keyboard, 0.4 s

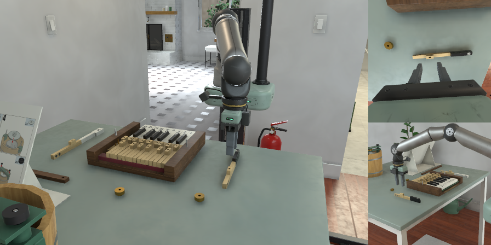R 136 364 783, 0 100 0, 33 0 94, 38. Base. Camera 464, 0 34 94, 100 0 0

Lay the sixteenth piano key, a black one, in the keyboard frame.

B 0 -10 0.0
